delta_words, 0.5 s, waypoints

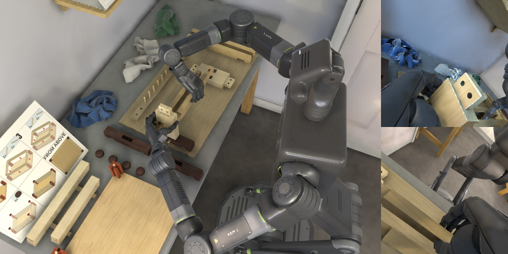R -24 1092 892, -10 99 5, 90 11 -42, 15, tips 16 32 124, 21 62 125, 4 62 126, -12 60 121, -27 60 110. L -128 1064 749, 47 27 84, 87 1 -49, 74, tips 16 -2 124, 21 -91 126, 5 -92 125, -12 -92 122, -28 -88 109. Base. Camera 1223, -3 83 55, 100 3 0

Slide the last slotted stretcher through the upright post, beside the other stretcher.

R left 5 near 12 tipaway 0 close 15t498517495i500490496m500496499r500496499l500500500 L right 1 down 4 tipaway 0 close 15t497467497i499517500m499509499r500505500l500500500 B500500500
